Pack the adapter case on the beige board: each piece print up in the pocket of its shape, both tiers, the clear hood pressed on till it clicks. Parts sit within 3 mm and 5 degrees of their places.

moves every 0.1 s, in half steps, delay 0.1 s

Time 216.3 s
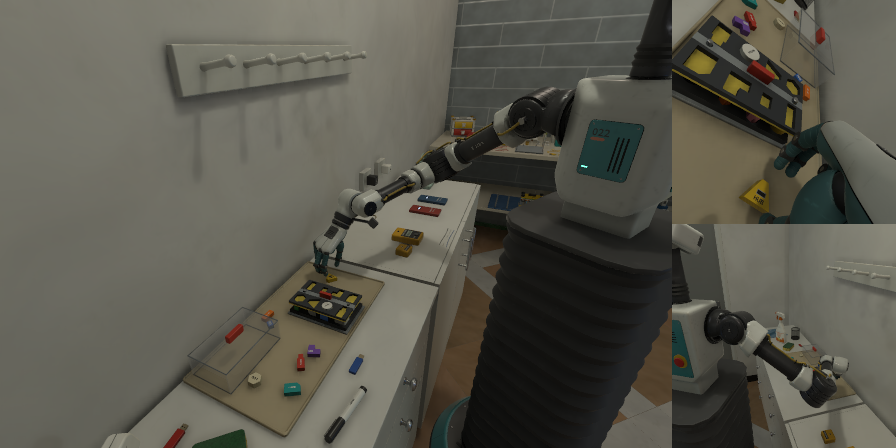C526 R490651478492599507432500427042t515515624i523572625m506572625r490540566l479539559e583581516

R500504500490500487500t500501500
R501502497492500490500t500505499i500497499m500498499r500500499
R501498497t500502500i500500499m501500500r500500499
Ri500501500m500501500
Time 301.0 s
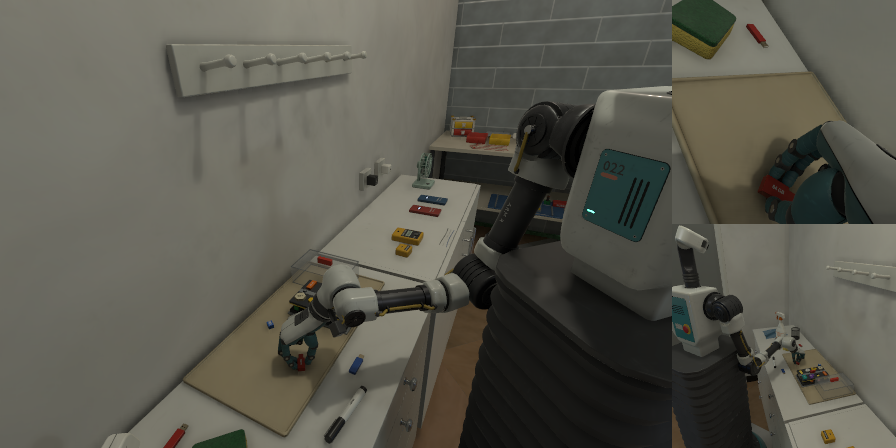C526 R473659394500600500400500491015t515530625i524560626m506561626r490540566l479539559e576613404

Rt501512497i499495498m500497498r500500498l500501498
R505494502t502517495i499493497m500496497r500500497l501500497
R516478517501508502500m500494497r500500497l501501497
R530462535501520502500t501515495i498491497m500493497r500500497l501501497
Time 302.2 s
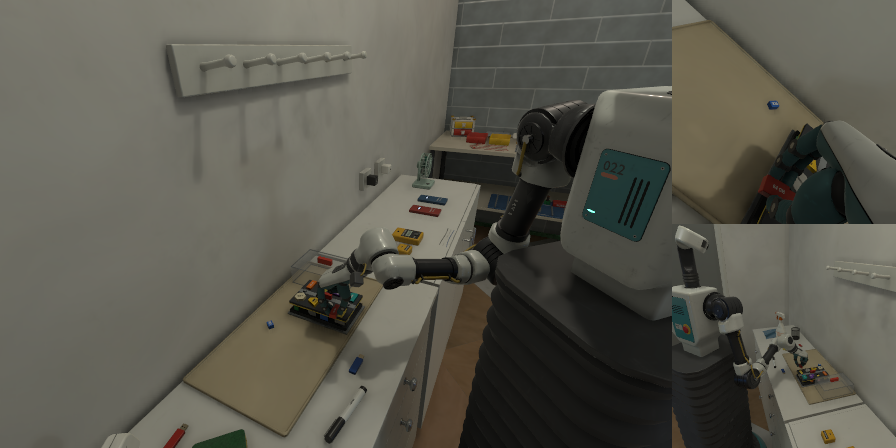C526 R495643422498600500408499539013t515532624i523560626m507561625r490541558l479540552e594614425

R518512523502514499500
Rt502515495r500502499l500501499
hold
hold
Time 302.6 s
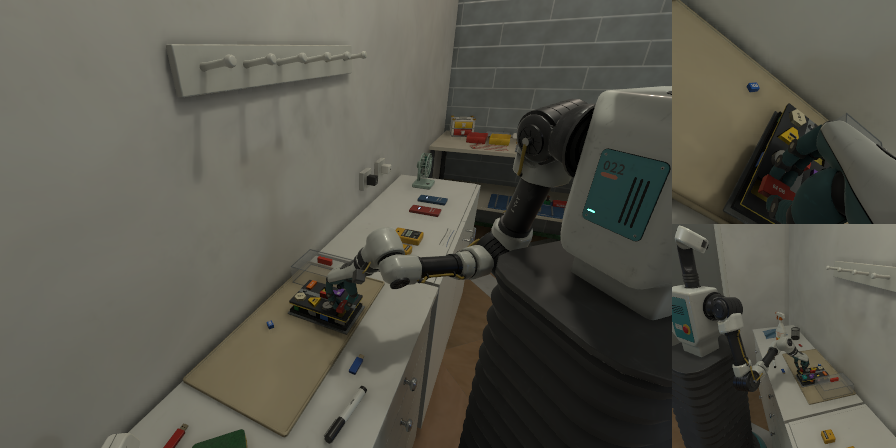C526 R498645426499600500412499547013t515532624i523560626m507561625r490543556l478542551e598612430

hold
R501498497
hold
R501500497
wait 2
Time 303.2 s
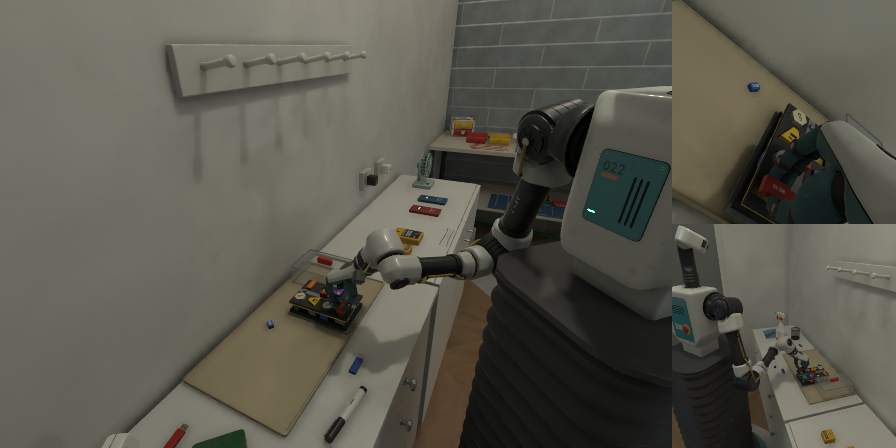C526 R498645426499600501412499547013t515532624i523560626m507561625r490543556l478542551e598612430

hold
R498504496499502503500
R498510496500504504500
R500512496
R501510497
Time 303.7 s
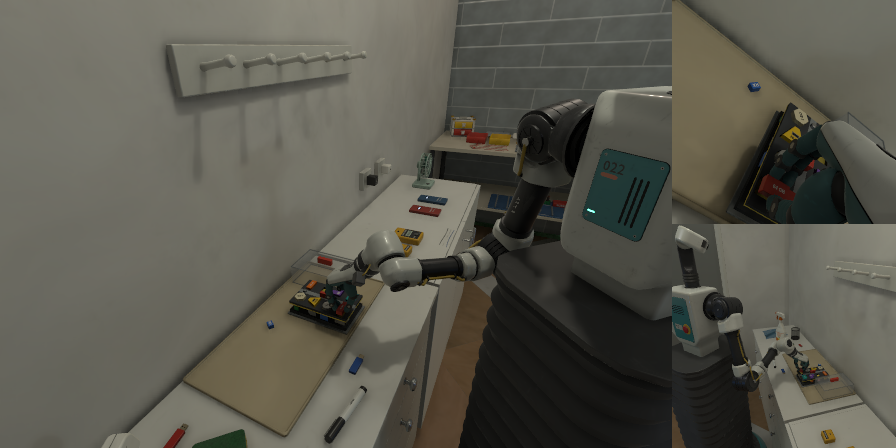C526 R498647426497600500412498548013t515532624i523560626m507561625r490543556l478542551e599613429

R499506498
R499502498
hold
hold
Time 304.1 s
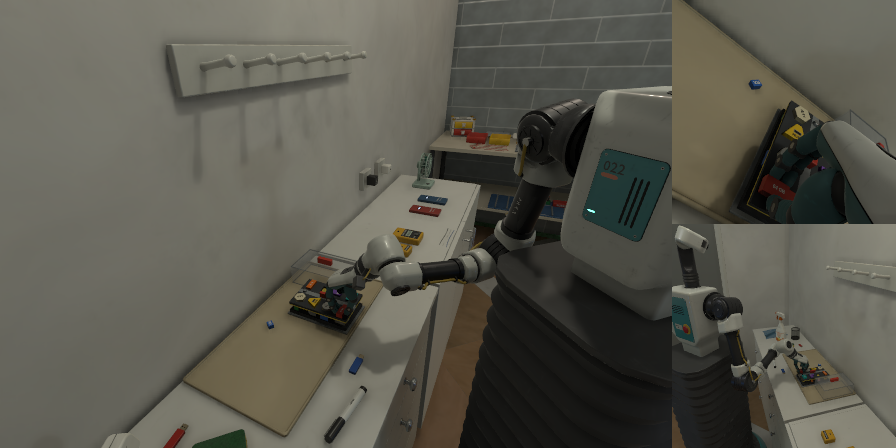C526 R498648426497600500413497548013t515532624i523560626m507561625r490543556l478542551e599613428

Rt501507498i500496499m500496499
Rt500499500i500499500m500499500
Rt500498500i500502500m500502500
Rt500497500i499504500m500504500
hold
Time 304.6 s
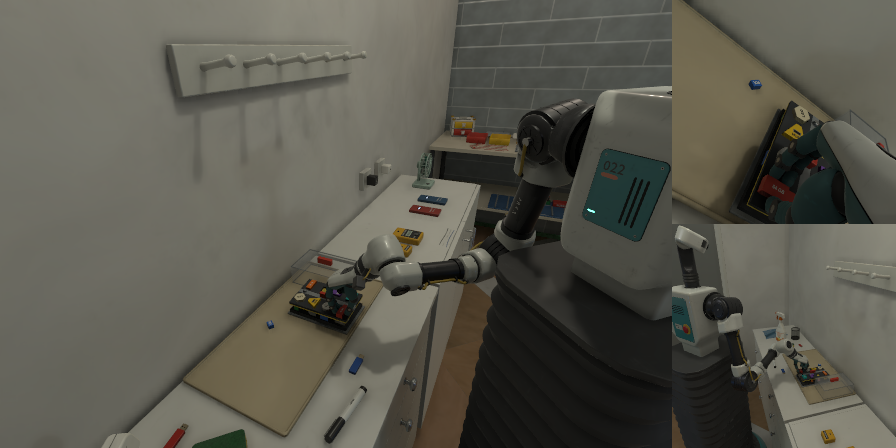C526 R498648426497600500413497548016t515530624i524561626m507561625r490543556l478542551e599613428

Ri500502500
hold
Rt500499500
R495482498500498500500
R487454499500492500500
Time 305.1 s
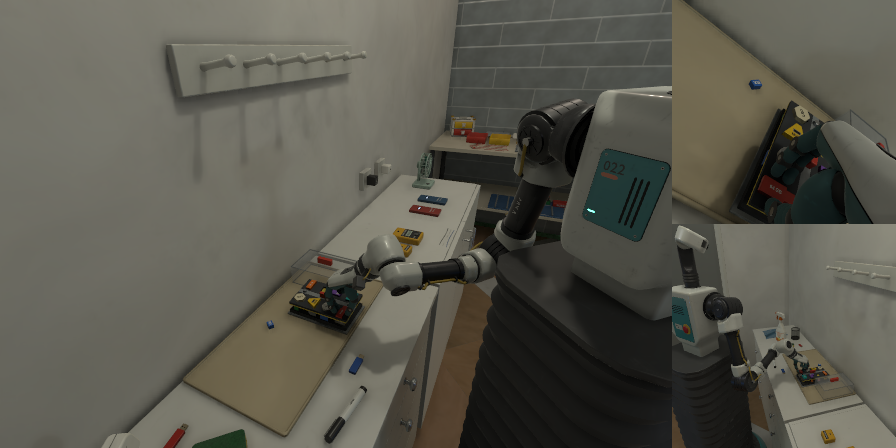C526 R498648426497600500413497548021t515528624i523564626m507564625r490543556l478542551e599613428

R470450499500484500500t500501500i500502500r500499502l500499501
R452478500502472499500t500501500m500501500r500498506l501498505
R439502499502464499500r500499504l500499504
R437512500500462500500r500497504l501498504
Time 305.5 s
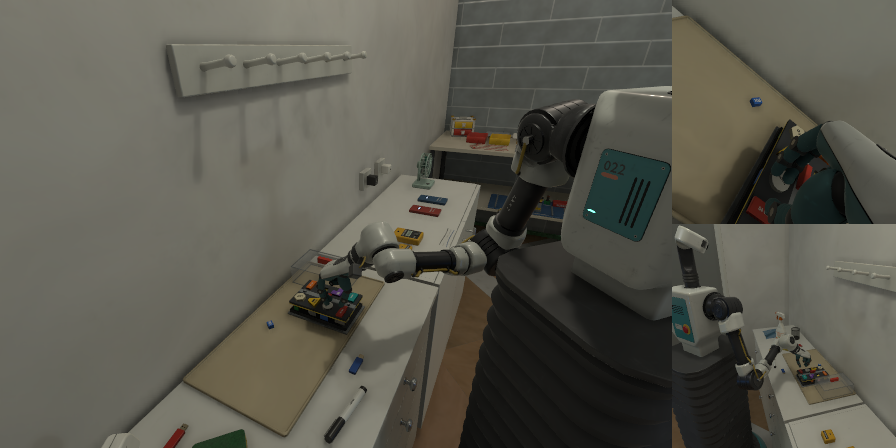C526 R492642426497600500408497538022t515529624i523565626m507565625r490542558l478541553e593611433

R435514499500462500500r500498504l501498503
R437514500500464500500i500499499l501499503
R437512500500464500500
R437512500500462500500r500500502l500500501
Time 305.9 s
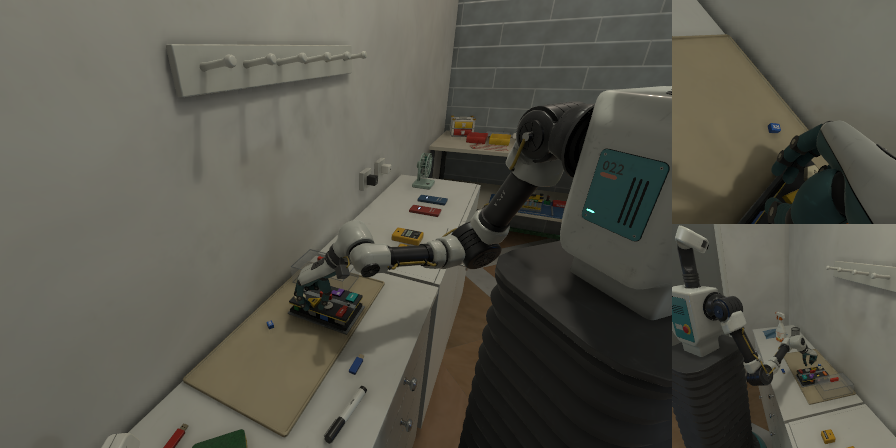C526 R479645426498600500401498512022t515529624i523566626m507565625r490539564l479538558e583609436

R437512500500462500500l500500501
R437514500500462500500r500501501
R437514500502462499500r500501501
R437512500502462499500
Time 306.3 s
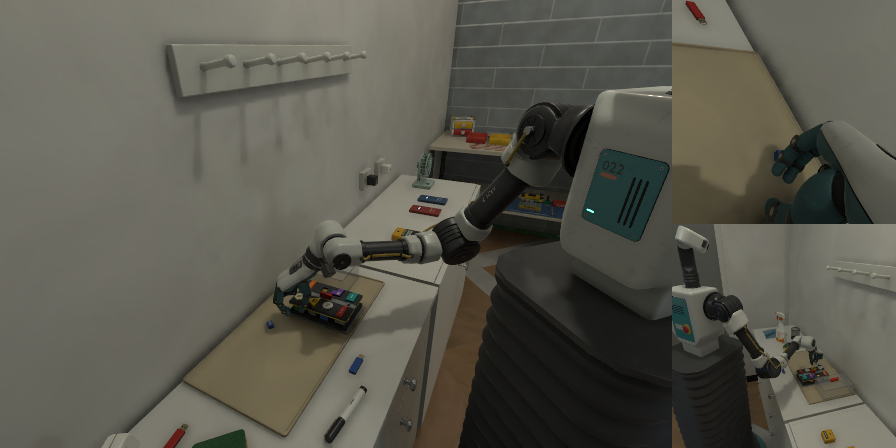C526 R465649426499600499401499484021t515529624i523565625m507565625r490540565l479539559e569605436

R439512499500462500500
R439512499500464500500
R454508499501472502500
R480502498501486502500
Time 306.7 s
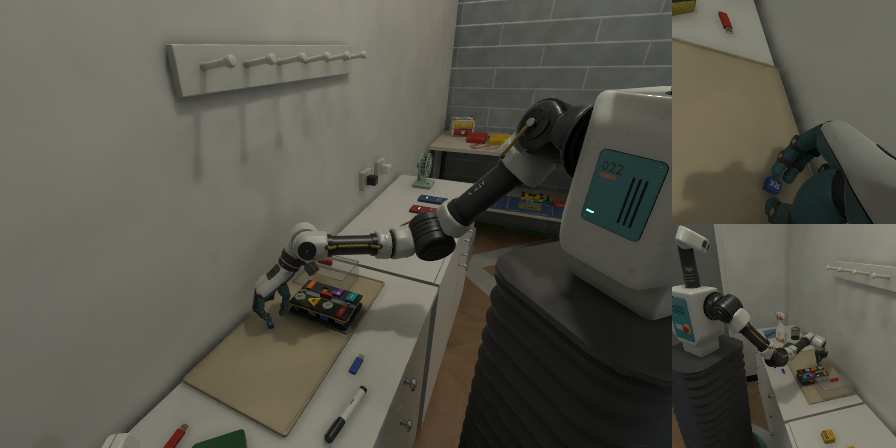C526 R452652427500600499409500458021t515529624i523565625m507565625r490540566l479539559e552598431

Rt500499500
hold
hold
hold
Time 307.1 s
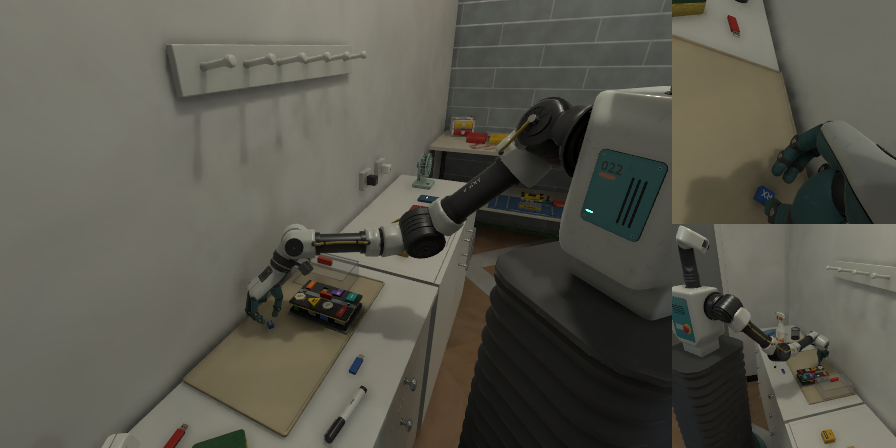C526 R449653427500600500412499453022t515528624i523565625m507565625r490540566l479539559e548595429

hold
R502496499
hold
R504494500
hold
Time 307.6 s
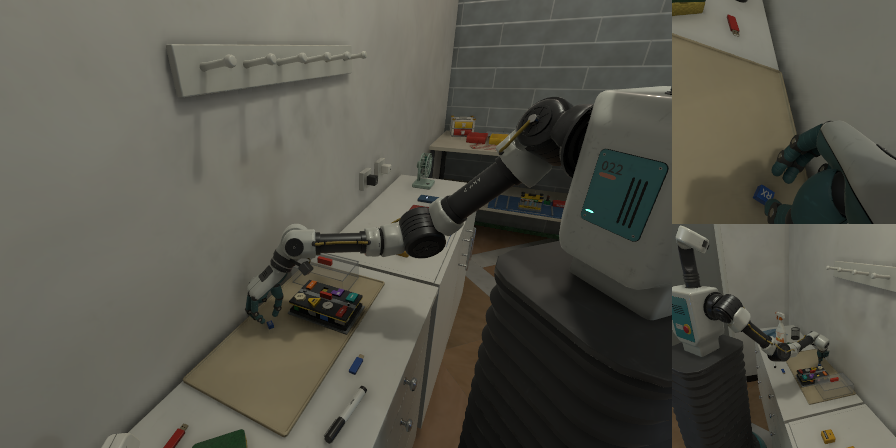C526 R449653427500600500412499453022t515528624i523565625m507565625r490540566l479539559e548595429

hold
hold
R502512499t500499500i500502500m500501500
R504526498
